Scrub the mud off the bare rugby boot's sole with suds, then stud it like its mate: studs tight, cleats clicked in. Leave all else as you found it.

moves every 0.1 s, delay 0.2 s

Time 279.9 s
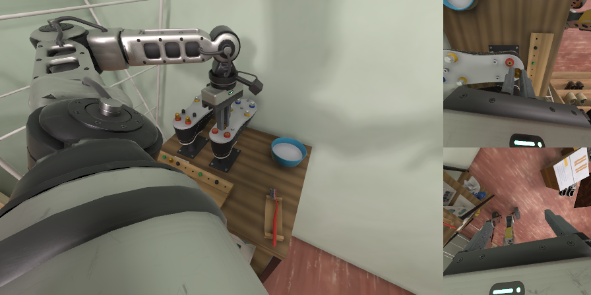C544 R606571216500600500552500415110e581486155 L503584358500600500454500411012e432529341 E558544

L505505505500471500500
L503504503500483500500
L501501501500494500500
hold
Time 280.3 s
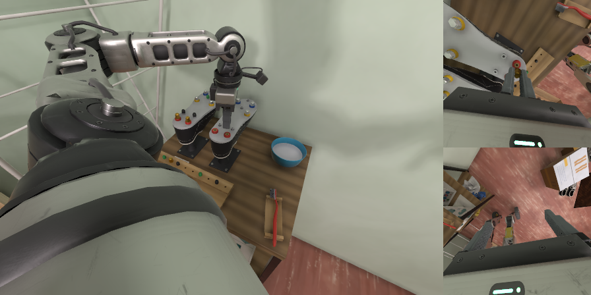C544 R606571216500600500552500415110e581486155 L505586360500600500489500401012e435531342 E558544

hold
hold
hold
hold
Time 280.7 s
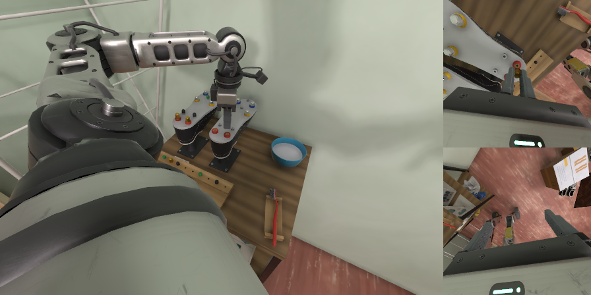C544 R606571216500600500552500415110e581486155 L505586360500600500489500401012e435531343 E558544

L500507500
L500513500
L500513500
L500511500
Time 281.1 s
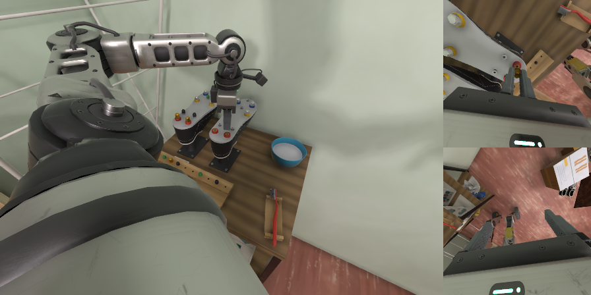C544 R606571216500600500552500415110e581486155 L505589360500600500489500401012e435531343 E558544

L500508500
L500505500
L500503500
L500502500
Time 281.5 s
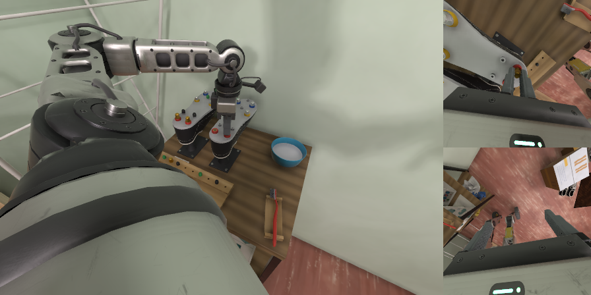C544 R606571216500600500552500415110e581486155 L505592360500600500489500401012e435531343 E558544

L500501500
hold
hold
L500501500500523500500
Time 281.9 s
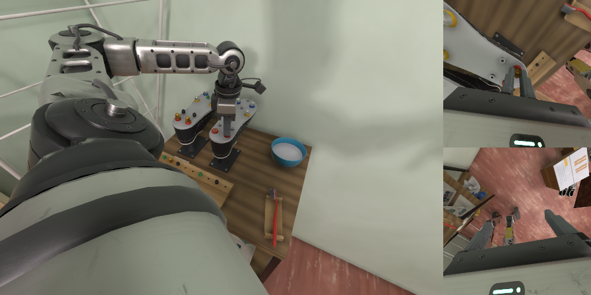C544 R606571216500600500552500415110e581486155 L505592360500600500489500401012e435531343 E558544

L500501500500546500500
L500501500500554500500
L500501500500555500500
L500501500500556500500
